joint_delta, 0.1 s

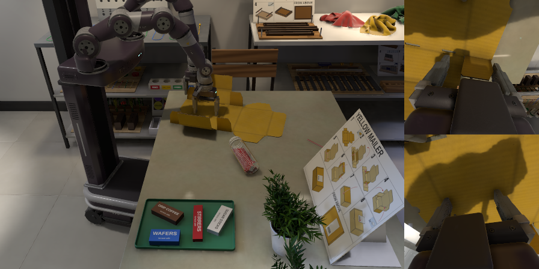R joints -24 65 13 73 0 30 -65, 492 -1 765, 0 0 -100, 100 -3 0, 94. L joints -12 41 30 96 0 12 -80, 409 118 794, -1 0 -100, -100 2 1, 92. Torso joints 715. Base. Camera 890 -1396 1628, -24 79 -57, 96 27 -3

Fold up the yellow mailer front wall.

R500508500494506500494499 L503488488499500524498499 B500500500
